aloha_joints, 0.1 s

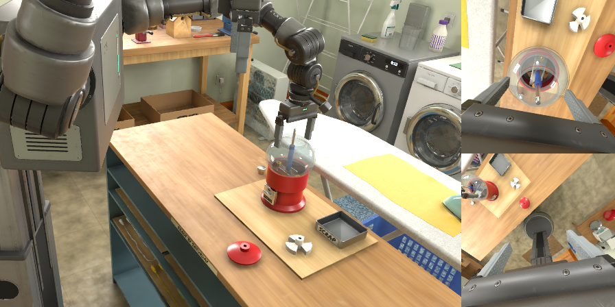R joints 161 9 -124 114 -40 56 -161, 379 -78 579, 0 0 -100, 0 -100 0, 110. L joints 100 25 -122 78 -65 15 84, 607 269 230, 0 0 -100, -86 -50 0, 109. Torso joints 869. Base. Camera 283 -896 828, 11 87 -49, 99 -7 8
[1.748, 0.432, -2.123, 1.357, -1.133, 0.257, 1.462, 1.00, 2.803, 0.157, -2.159, 1.982, -0.696, 0.978, -2.804, 1.00, 0.869, 0.000, 0.000, 0.000]

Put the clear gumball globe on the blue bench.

[1.748, 0.432, -2.123, 1.358, -1.133, 0.256, 1.463, 0.71, 2.803, 0.157, -2.159, 1.982, -0.696, 0.978, -2.803, 1.00, 0.869, 0.000, 0.000, 0.000]
